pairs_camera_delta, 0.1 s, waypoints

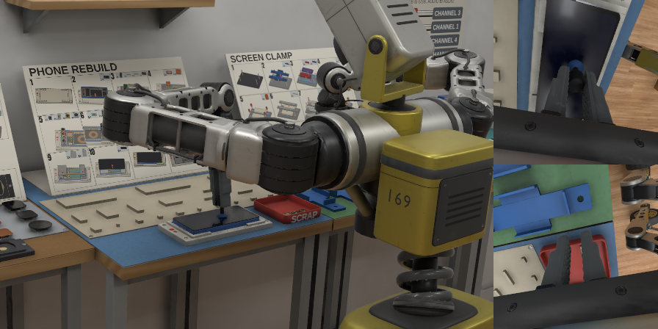R 172 16 1803, -6 96 28, 60 26 -76, 14. L -51 72 1668, 5 98 18, 60 11 -79, 17. Base. Camera 602, 6 -96 -28

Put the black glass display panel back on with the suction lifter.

R: position x=-1 y=+0 z=+1 rotation rx=-0.7 ry=-0.3 rz=+0.6 | L: position x=-3 y=+12 z=+6 rotation rx=-3.9 ry=+0.5 rz=-2.6 grip=-17 | base forward=+0 left=+0 turn_left=+0.0
